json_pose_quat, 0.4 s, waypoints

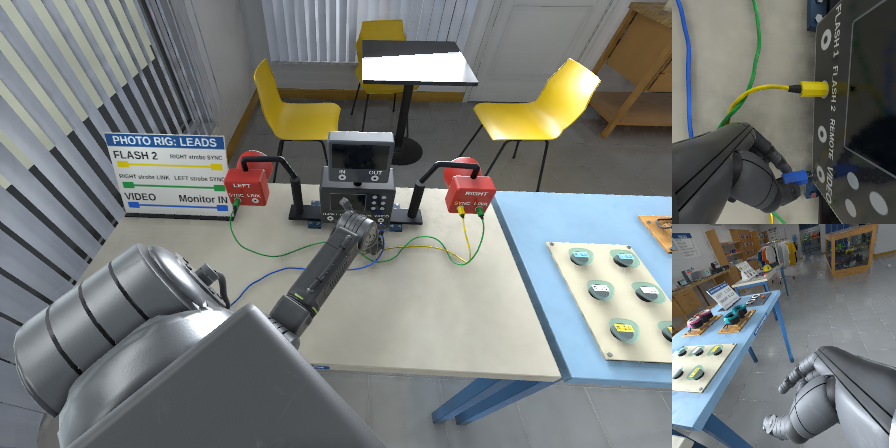R 361 -363 180, 57 53 -63, 56 -81 -17, 16, tips 12 20 105, 13 60 105, 5 37 62, -8 33 56, -18 33 49. L 573 333 53, 95 -3 -31, 30 -19 94, 3, tips 12 -29 104, 13 -51 105, 6 -38 53, -8 -36 47, -18 -35 43. Base. Head 44 49. Camera 107 53 687, 47 46 -75, 69 -72 0
{"right": {"position": [0.361, -0.363, 0.180], "rotation": [0.202, -0.872, -0.236, -0.379], "gripper": 0.016, "thumb": [0.012, 0.020, 0.105], "index": [0.013, 0.060, 0.105], "middle": [0.005, 0.037, 0.062], "ring": [-0.008, 0.033, 0.056], "little": [-0.018, 0.033, 0.049]}, "left": {"position": [0.573, 0.333, 0.053], "rotation": [0.385, 0.629, 0.508, 0.444], "gripper": 0.003, "thumb": [0.012, -0.029, 0.104], "index": [0.013, -0.051, 0.105], "middle": [0.006, -0.038, 0.053], "ring": [-0.008, -0.036, 0.047], "little": [-0.018, -0.035, 0.043]}, "base": [0.000, 0.000, 0.000], "head": [0.767, 0.854]}

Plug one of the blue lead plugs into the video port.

{"right": {"rotation": [0.202, -0.871, -0.235, -0.380], "gripper": 0.015, "index": [0.012, 0.059, 0.105], "ring": [-0.009, 0.034, 0.056]}, "left": {"position": [0.583, 0.342, 0.053], "rotation": [0.388, 0.631, 0.512, 0.435], "gripper": 0.000, "thumb": [0.013, -0.036, 0.102], "index": [0.014, -0.043, 0.103], "ring": [-0.009, -0.036, 0.047], "little": [-0.018, -0.034, 0.044]}}
